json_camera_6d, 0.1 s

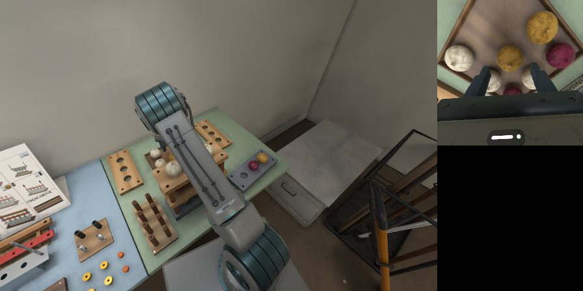R -231 23 918, 0 68 73, 99 10 -10, 66. Base. Camera 771, 0 -68 -73
{"arm": {"position": [-0.231, 0.023, 0.918], "rotation": [0.145, -0.723, 0.676, 0.989, 0.102, -0.103], "gripper": 0.066}, "base": [0.000, 0.000, 0.000]}

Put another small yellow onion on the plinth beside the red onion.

{"arm": {"position": [-0.230, 0.026, 0.921], "rotation": [0.145, -0.723, 0.676, 0.989, 0.103, -0.101], "gripper": 0.066}, "base": [0.000, 0.000, 0.000]}
